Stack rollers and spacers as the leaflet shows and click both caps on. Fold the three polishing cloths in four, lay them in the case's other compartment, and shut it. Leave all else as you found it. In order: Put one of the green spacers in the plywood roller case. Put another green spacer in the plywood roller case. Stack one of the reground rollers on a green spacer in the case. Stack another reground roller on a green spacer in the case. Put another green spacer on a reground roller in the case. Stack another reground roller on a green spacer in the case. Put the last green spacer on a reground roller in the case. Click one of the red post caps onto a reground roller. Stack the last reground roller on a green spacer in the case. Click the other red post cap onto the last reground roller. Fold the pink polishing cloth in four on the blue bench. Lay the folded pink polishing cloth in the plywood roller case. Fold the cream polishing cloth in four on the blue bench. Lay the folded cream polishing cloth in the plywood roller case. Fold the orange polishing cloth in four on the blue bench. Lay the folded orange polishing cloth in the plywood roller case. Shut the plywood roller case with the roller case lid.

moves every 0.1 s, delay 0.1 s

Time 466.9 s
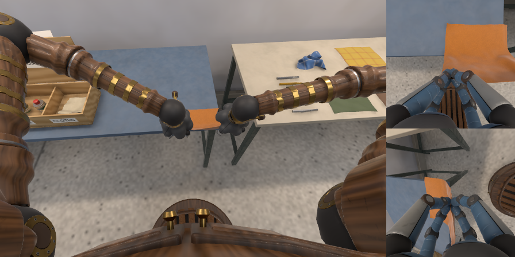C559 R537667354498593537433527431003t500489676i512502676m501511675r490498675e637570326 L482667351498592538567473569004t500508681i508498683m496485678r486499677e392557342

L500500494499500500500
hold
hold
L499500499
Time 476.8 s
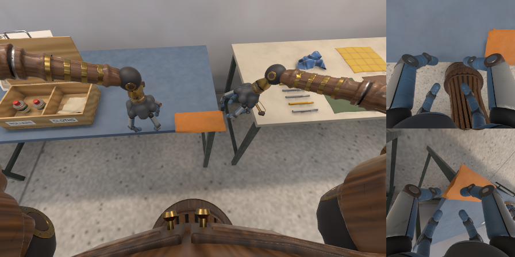C559 R549680389450586508417450524071t500455679i545500679m500545679r455500679e648586309 L443673364499600506567496574090t500555679i555500679m500445679r445500679e361554321

R503505493497512505500 L485507483506501500500
R502509494492509505500 L484507483506500501500
R501512495489507506500 L484508483506500501500
R501513495488506507500 L485508483507500500500
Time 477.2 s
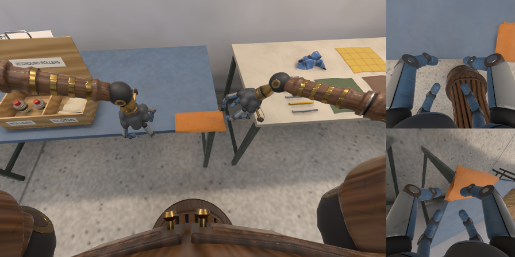C559 R551684386446583511426447542071t500455679i545500679m500545679r455500679e652590303 L436677358499599515567490573090t500555679i555500679m500445679r445500679e354555315

R501513495487507507500 L485508483507500500500
R500513494487507506500 L484508482506500500500
R500513494488506506500e492518502 L484508483506500501500
R499513495489506506500e492518502 L485508483506500501500
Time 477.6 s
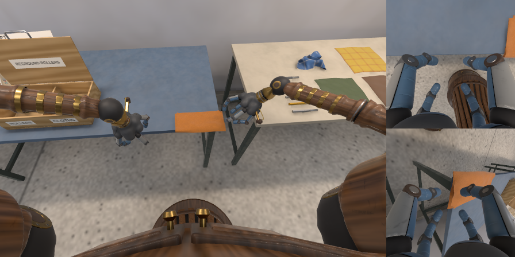C559 R551690384438578501437450559071t500455679i545500679m500545679r455500679e650599301 L429681351499597525567483572090t500555679i555500679m500445679r445500679e346559305

R493514496492504505500e491516504 L488506485506500500500
R487514497496502503500 L489505488505500500500
R487512498 L491504491503500500500
R488509498 L494503493502499500500
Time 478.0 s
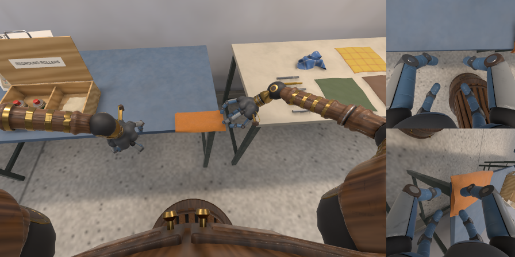C559 R547696383433574496444452568071t500455679i545500679m500545679r455500679e647605302 L424683345499595532567477570090t500555679i555500679m500445679r445500679e340563296

R493505498
L499500498501500501500
hold
L500499499500500500500
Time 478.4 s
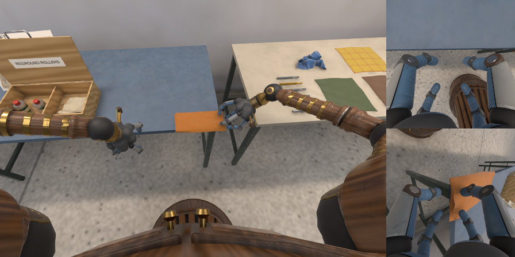C559 R545698382433574497444452567071t500455679i545500679m500545679r455500679e645607303 L423684344498594534567476570090t500555679i555500679m500445679r445500679e339565293

hold
hold
R493498499499501500500 L500500499
R486498499
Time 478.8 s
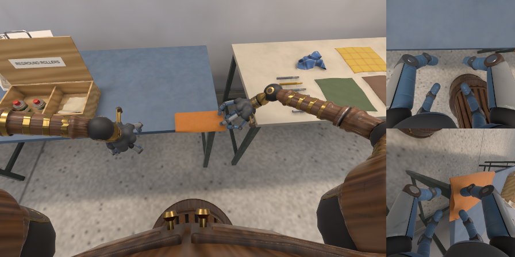C559 R545698382433574497444452568071t500455679i545500679m500545679r455500679e645607303 L423684344498594534567476570090t500555679i555500679m500445679r445500679e338565293

R485498499
R488499498
R492499498
R495499499t500503500i497500500m500497500r503500500
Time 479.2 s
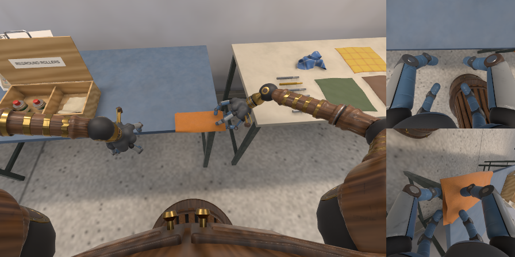C559 R539697382433574496444453568071t500455679i545500679m500545679r455500679e643607305 L423684344498594534567476570090t500555679i555500679m500445679r445500679e339565293

R499498500t500505498i494500498m500494498r506500498
R501497499t500502500i498500500m500498500r502500500e499495504
Rt500501500i498500500m500498500r502500500e500495503
R501497499500500499500t500506498i491500497m500491497r508500497
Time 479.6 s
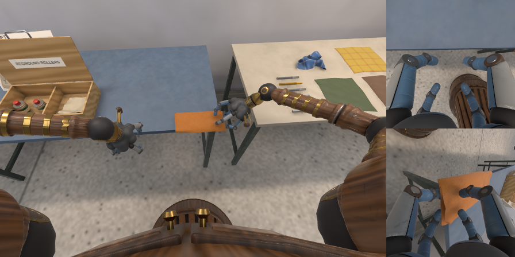C559 R538697382433574496444453568064t500458678i542500678m500542678r458500678e643607306 L423684344498594534567476570090t500555679i555500679m500445679r445500679e338566293

R502497499t500501500i499500500m500499500r501500500
R502497500t500504501i497500501m500497501r503500501
R501497499i499500502m500499502
R501497499t500504501i497500501m500497501r503500501
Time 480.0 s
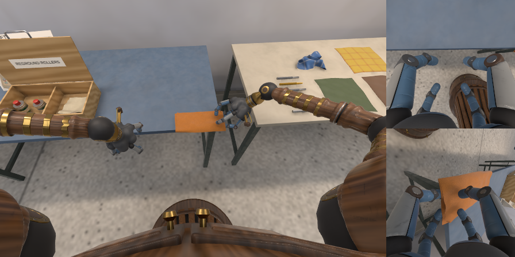C559 R539696382434575496444454568058t500461679i539500679m500539679r461500679e644605306 L423684344498594534567476570090t500555679i555500679m500445679r445500679e339565293

R502497499t500505500i495500500m500495500r505500500
R502497499t500506500i495500500m500495500r505500500
R502497499t500506500i495500500m500495500r505500500
Rt500506500i495500500m500495500r505500500
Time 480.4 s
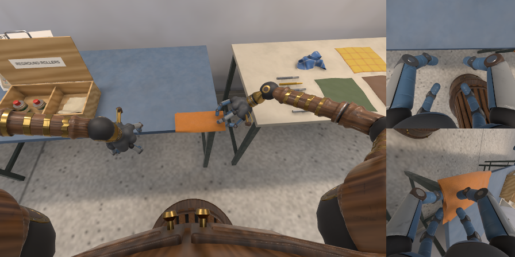C559 R540695382434575496444454568046t500468679i533500679m500533679r466500679e644605306 L423684344498594534567476570090t500555679i555500679m500445679r445500679e339565293

R501498500t500505500i495500500m500494500r505500500
R501497500t500506500i494500500m500494500r506500500
R501497499i494500500m500494500r506500500
R501497499t500506500i494500500m500494500r506500500
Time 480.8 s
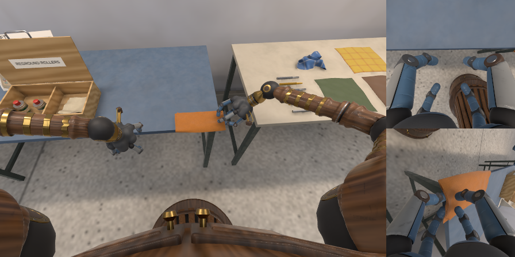C559 R540694382434575496444454568033t500475679i527500679m500527679r472500679e644604306 L423684344498594534567476570090t500555679i555500679m500445679r445500679e339565293

R501497499i494500500m500494500r506500500
R500497499t500506497i492500496m500492496r508500496
R499497499t500514492i480500489m500480489r520500489
R498497499t500521488i471500482m500471482r529500482
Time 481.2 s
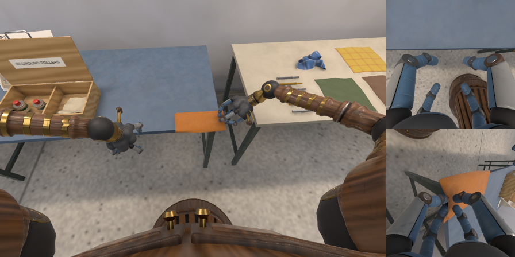C559 R541693382434575496444454569018t500481678i519500677m500519677r480500677e645604306 L423684344498594534567476570090t500555679i555500679m500445679r445500679e338565293

R498497499t500518489i475500484m500475484r525500484
R498498499t500514491m498480487r520502487
R498498499i479498486
hold
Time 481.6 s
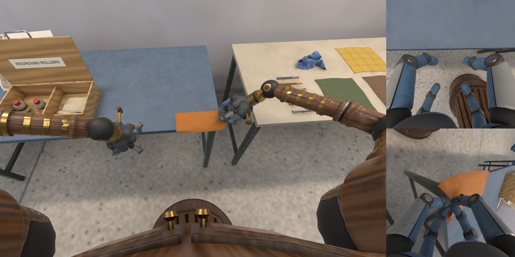C559 R540693382434575496444454568003t500488675i513502674m503510673r489497673e645603306 L423684344498594534567476570090t500555679i555500679m500445679r445500679e339565293

hold
hold
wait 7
R498497499501500499500
R496494499501500498500
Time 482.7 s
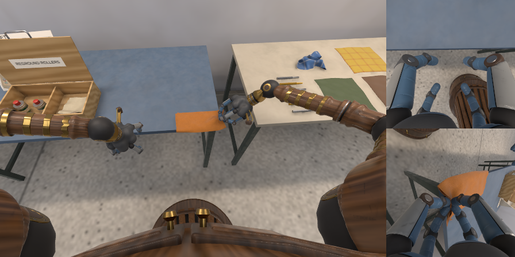C559 R539692382434575496444454568003t500488675i513502674m502511673r489497673e645603306 L423684344498594534567476570090t500555679i555500679m500445679r445500679e338565293

R493490498500500496500
R491488497500500495500
R489485497501500493500
R486482497501500492500e493470523
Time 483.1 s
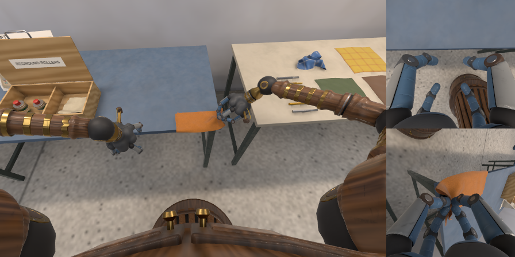C559 R536688382439579497441457568003t500488675i513501674m502511673r489497673e645598310 L423684344498594534567476570090t500555679i555500679m500445679r445500679e338565293

R485482498501500492500e490466526
R485483497501500492500e487471525
R486483498501500492500e486473523
R486484498500499492500
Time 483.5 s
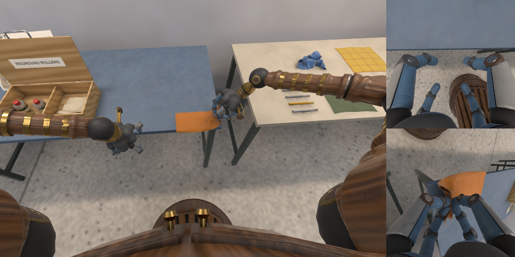C559 R530681381449586498436464568003t500488675i513502674m502511673r489497673e642584319 L423684344498594534567476570090t500555679i555500679m500445679r445500679e339565293

R486486498500499492500
R485487498501500491500
R485487498501500491500
R485487498500500492500
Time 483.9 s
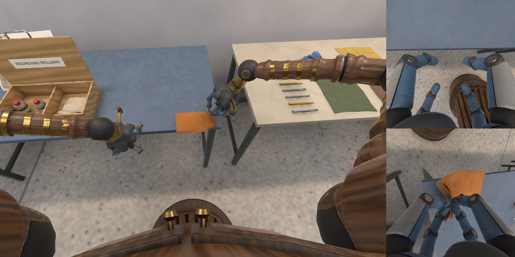C559 R524675381461592499431472567003t500488675i513501674m502511673r489497673e635572329 L423684344498594534567476570090t500555679i555500679m500445679r445500679e339565293

R486488498500500492500e476478521
R486488498501500492500
R485490498501500492500
R485492498500500491500
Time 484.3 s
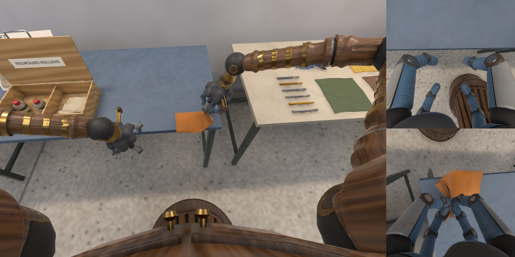C559 R518670381473596499429480567003t500488675i513501674m502511673r489497673e625562337 L423684344498594534567476570090t500555679i555500679m500445679r445500679e339565293

R485494498500500491500
R485495498501500492500
R485497498501500492500
R486498498501500491500e466490516
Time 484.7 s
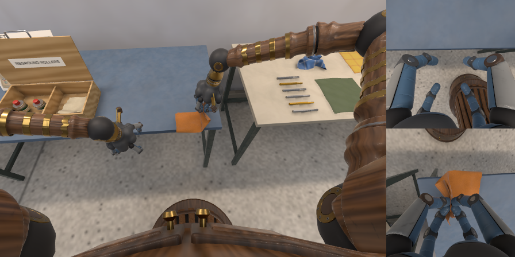C559 R512668380486599500427489567003t500488675i513501674m502511673r489497673e613556345 L423684344498594534567476570090t500555679i555500679m500445679r445500679e339565293

R486501498500500491500e463492516
R485503498500500492500
R485505498501500492500
R486507499501500491500
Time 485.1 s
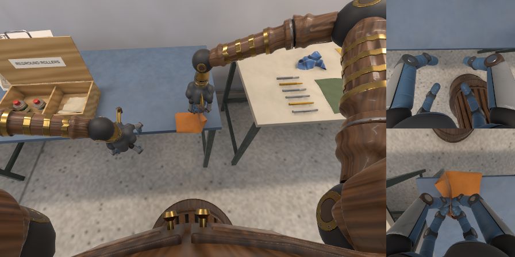C559 R506670380498600500426499567003t500488675i513501674m502511673r489497673e598553351 L423684344498594534567476570090t500555679i555500679m500445679r445500679e339565293

R487508498501500491500
R487508498501500492500
R486508498501500492500
R486509498500500492500e463506507
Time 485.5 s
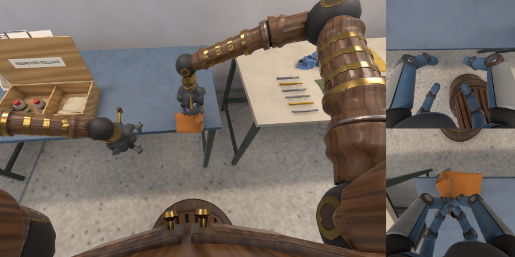C559 R500673380512599501427508568003t500488675i513501674m502511673r489497673e583554356 L423684344498594534567476570090t500555679i555500679m500445679r445500679e339565293

R486510498501499492500e460506506
R487510498501499492500
R487511498501500491500
R486511498501500491500
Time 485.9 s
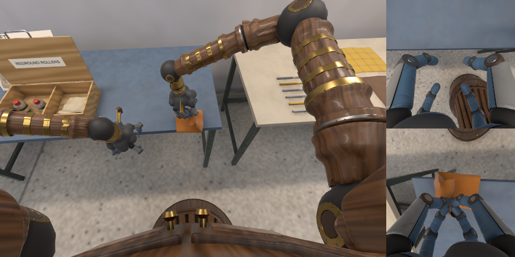C559 R494678379524597501428517567003t500488675i513501674m502511673r489497673e568556359 L423684344498594534567476570090t500555679i555500679m500445679r445500679e339565293

R485512498501500492500
R486513498501500492500
R486512498501500492500
R486513498501500492500e460514495
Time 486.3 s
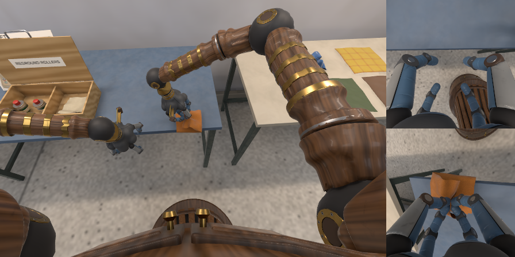C559 R488684379537593502431526567003t500488675i513501674m502511673r489497673e551563359 L423684344498594534567476570090t500555679i555500679m500445679r445500679e339565293

R488512498501500493500e466513494
R490511498501500495500
R493509499501500497500
R496506499501499498500
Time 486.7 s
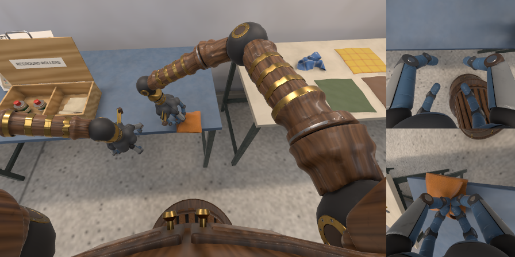C559 R483690379546589502434532568003t500488675i513501674m502511673r489497673e537570357 L424685344498594534567476570090t500555679i555500679m500445679r445500679e340566293

R498502499
R500500499
hold
hold
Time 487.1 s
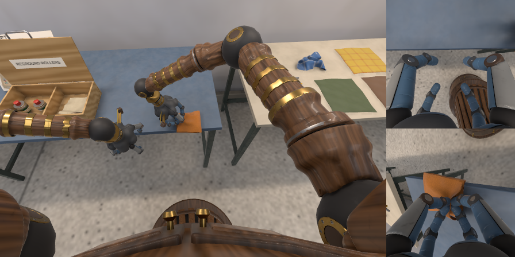C559 R482691379547588503434533568003t500488675i513501674m502511673r489497673e534572356 L424685344498594534567476570090t500555679i555500679m500445679r445500679e340566293

hold
hold
hold
R502499499
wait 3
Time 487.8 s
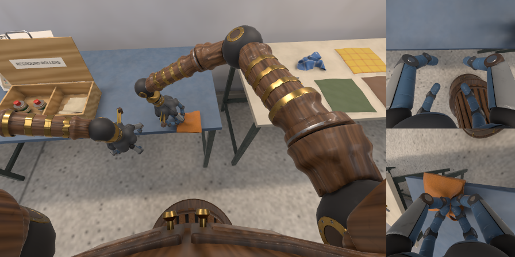C559 R482691379547588503434533567003t500488675i513501674m502511673r489497673e534571356 L424685344498594534567476570090t500555679i555500679m500445679r445500679e340566293

R501499498
R501499497
R501499497
Rt500512493i482499488m498484489r516503490
Rt500508496i487499492m498489493r511503494
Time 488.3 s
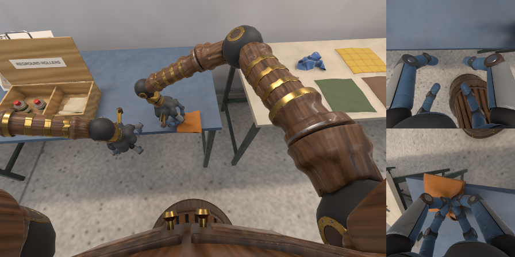C559 R482691378547588503434533567003t500488675i513502674m502511673r489497673e535571356 L424685344498594534567476570090t500555679i555500679m500445679r445500679e340566293

R502498499t500506497i489498494m498491495r509503496
Rt500503498i493498496m498495497r504503498
R501498499t500495501i502498501m498504502r495503502
Rt500491503i509498504m498510505r489503505
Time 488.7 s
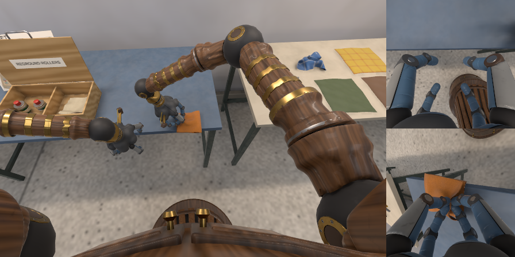C559 R482691378547588503434533567005t500487676i514501675m502512674r488498674e535571357 L424685344498594534567476570090t500555679i555500679m500445679r445500679e340566293

Rt500491503i510499504m498511505r489502505
Rm499509504r491501504
Rt500496501i505500501m500506501r495500501
R501499499t500496500i504500500m500504500r496500500
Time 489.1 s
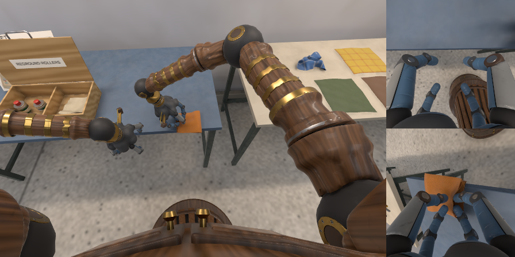C559 R482691378547588503434533567026t500477679i523500679m500523679r477500679e535571357 L424685344498594534567476570090t500555679i555500679m500445679r445500679e340566293

R500498499t500498500i502500500r498500500
R499498499t500495500i505500500m500504500r496500500
R498498499t500497500i503500500m500503500
R497497498t500494500i506500500m500506500r494500500
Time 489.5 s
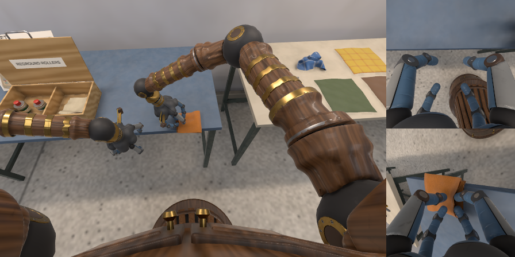C559 R482691378547588503434533567034t500473679i527500679m500527679r473500679e535571356 L424685344498594534567476570090t500555679i555500679m500445679r445500679e340566293

R496496498t500498500i503500500m500503500r497500500
R494495499t500494500i506500500m500506500r494500500
R493493499t500498500i503500500m500503500r497500500
R494487498t500494500i506500500m500506500r494500500
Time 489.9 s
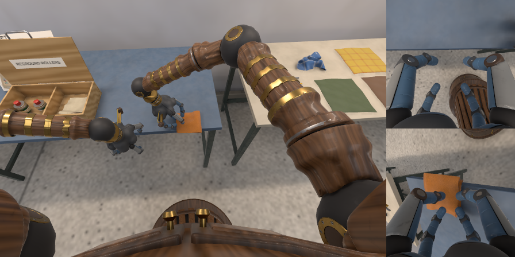C559 R479689378547588503434533568044t500468679i532500678m500532679r468500679e533571356 L424685344498594534567476570090t500555679i555500679m500445679r445500679e340566293

R495480499m500505500r495500500e495489500
R496476499e496485499
R496474499
R498482499
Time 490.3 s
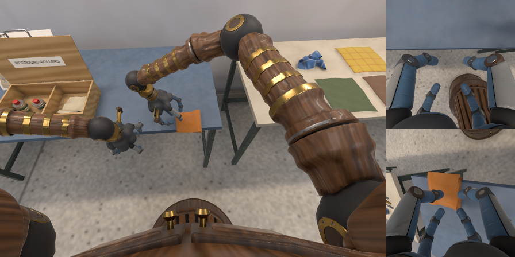C559 R476680377546588503434532567054t500463679i537500679m500537679r463500679e532566356 L424684344498594534567476570090t500555679i555500679m500445679r445500679e340566293

hold
hold
hold
R507498499500500501500 L507500499501500500500t500501500i501500500m500499500r499500500
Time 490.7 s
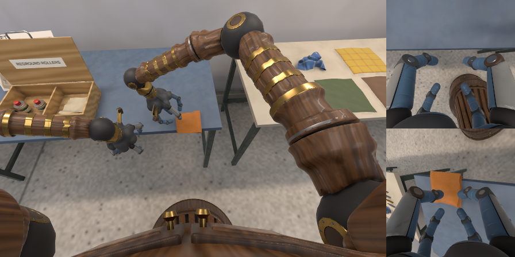C559 R476678377547588503434533567055t500463679i537500679m500537679r463500679e532563356 L424685344498594534567476570090t500555679i555500679m500445679r445500679e340566293

R514495500500500503500 L514501498503500500500
R521493501499499505500 L522502498504500501500e507519513
R527492502499499506500e536488506 L528503499505501501500e512525518
R533490503499498508500e546484505 L536505499507501501500e517534522
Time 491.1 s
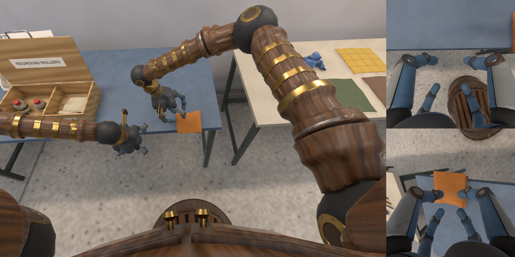C559 R482675378542591503431530567055t500463679i537500679m500537679r463500679e540560358 L431685344498592538567473569091t500556679i555500679m500445679r444500679e342571296

R538488503498498510500e555484503 L541506499508500501500
R541488503498498510500e559487500 L543507499508500501500
R540488503498498510500e559487496 L542508500508500501500
R533490502498498508500 L535507501506500500500
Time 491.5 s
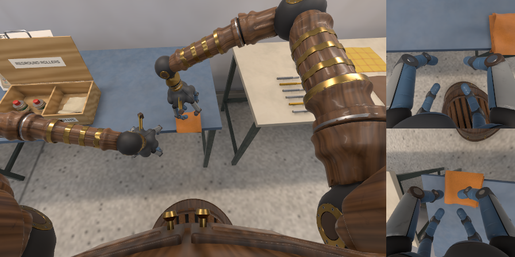C559 R498670379528596503426520564055t500463679i537500679m500537679r463500679e564552358 L448688344498588548568466565092t500556679i556500679m500444679r444500679e351587306

R526492501498499506500 L527505501505500500500
R521493501499499505500 L523504500504500500500e526509523
R523493501499499505500 L524505500504500500500e539486543
R526494501499498505500 L526505501505500501500e550476552
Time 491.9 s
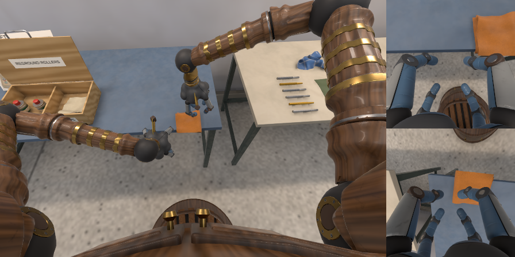C559 R509667380519598502422514561055t500463679i537500679m500537679r463500679e583548356 L460690345497584554568462563092t500556679i556500679m500444679r444500679e362598316

R529495500499498505500 L529505502505500501500e553482546
R531495499499497505500 L532505502505500500500e554490538
R535495497499496504500 L536507502505500501500e559500532
R539494496499496504500 L540507505505500501500e561501528
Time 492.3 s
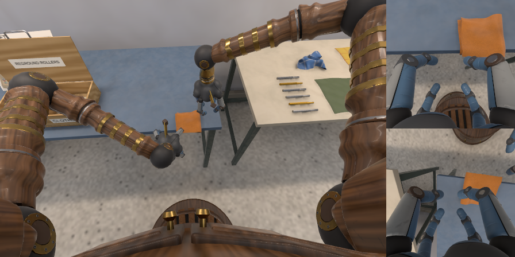C559 R521665380511599501419509558055t500463679i537500679m500537679r463500679e598545350 L472693346497579561568457559092t500556679i556500679m500444679r444500679e385591335

R540495496499495504500 L541506509505500500500e554504520
R541496497499495504500 L538505513504500500500e540509511
R540496497499495504500 L533505517e529508506
R537495496500496503500 L524503521502501500500
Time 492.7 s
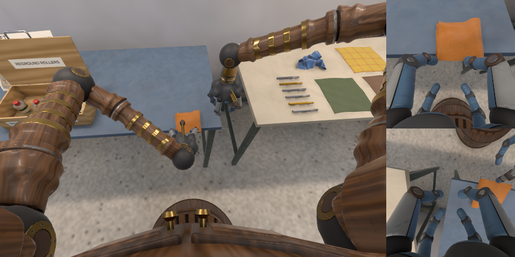C559 R539663379505600500414504552055t500463679i537500679m500537679r463500679e616543341 L489696352496575566568454557092t500556679i556500679m500444679r444500679e408594344

R531496496500496503500e526497480 L511502524
R524497497499497502500 L502501523
R517498498499498501500 L498501518
R510498498500499501500 L498500511
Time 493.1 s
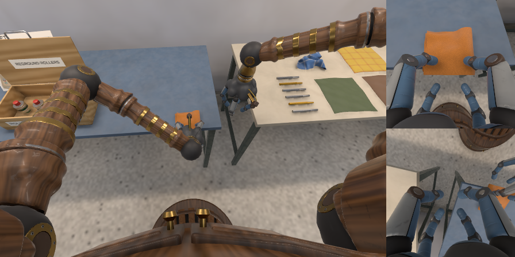C559 R552662378501600500412501547055t500463679i537500679m500537679r463500679e628541331 L494697362496574567568453556092t500556679i556500679m500444679r444500679e413593345

R504499498 L498499505
R501499499
hold
hold
hold
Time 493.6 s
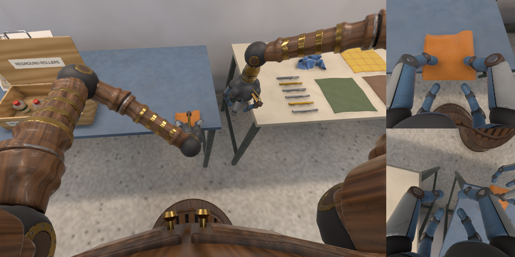C559 R554662378500600500411500546055t500463679i537500679m500537679r463500679e631541328 L494697364497574567569453556092t500556679i556500679m500444679r444500679e412592345

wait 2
R498499498
hold
R498499499
hold
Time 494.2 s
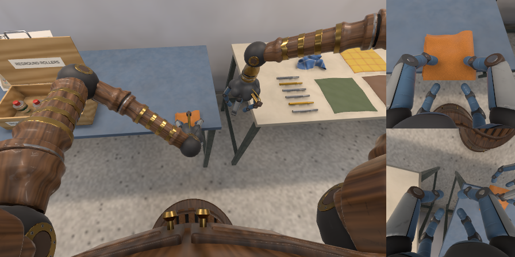C559 R553662378500600500411500546055t500463679i537500679m500537679r463500679e631541328 L494697364497574567569453556092t500556679i556500679m500444679r444500679e412592345

hold
L498499505500499500500
L497499512
L497499513
L498499510500500499500
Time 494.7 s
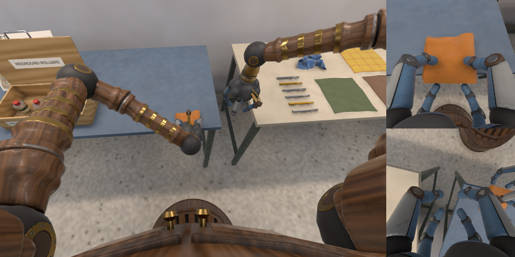C559 R553662378500600500411500546055t500463679i537500679m500537679r463500679e631541329 L494697367496574567568453556092t500556679i556500679m500444679r444500679e411591345

L498498507
L499498503t500497500i497500500m500503500r503500500
Lt500496499i494500499m500506499r506500499
L499499499t500498500i498500500m500502500r502500500
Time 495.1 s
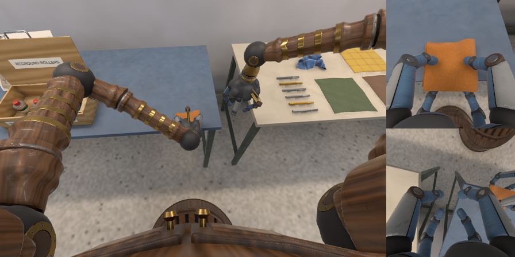C559 R553662378500600500411500546055t500463679i537500679m500537679r463500679e631541329 L493697371496574567568453556091t500555679i555500679m500445679r445500679e410590345

L499498498t500499500i498500500m500502500r502500500
L499498497t500491498i488500497m500512497r512500497
L499498497t500483495i477500493m500524493r524500493
L499498498t500482494i475500491m500525491r525500491
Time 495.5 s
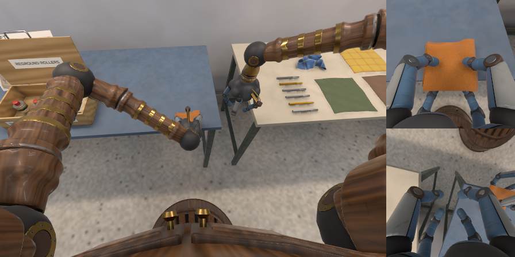C559 R553662378500600500411500546055t500463679i537500679m500537679r463500679e631541329 L493697370497574567568453556081t500551678i550500678m500450678r450500678e410590345

L500498498t500502502i504500503m500494503r496500503
L500498499t500506504i508500505m501494504r493501505
L499498499t500504503i505500504m501496503r496501504
L499498498t500497499i496500499m500506499r505500499
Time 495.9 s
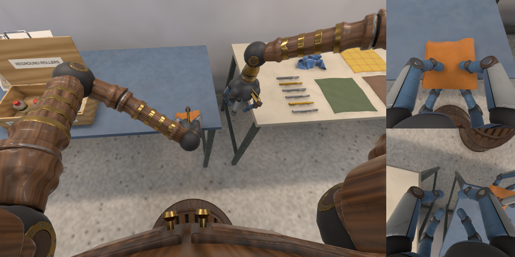C559 R553662378500600500411500546055t500463679i537500679m500537679r463500679e631541329 L493696369497574567568453556063t500543677i539500677m500459677r461500677e410590345

L499498497t500500501i501500501m500499501r499500501
L499498497t500498502i499500502m500500502r501500502
L499498497t500499502m500500502r500500502
L499498498t500496500i497500501m500503501r504500500
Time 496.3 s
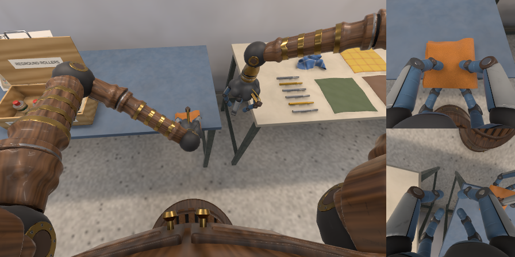C559 R553662378500600500411500546055t500463679i537500679m500537679r463500679e631541329 L493696369497574567568453556061t500542679i539500678m500461678r462500678e410590345

L500498498t500494500i496500500m500504500r504500500
L500498497i495500500m500505500r505500500
L499498497t500495500i495500500m500505500r504500500
L499498497t500495500i495500500m500505500r505500500
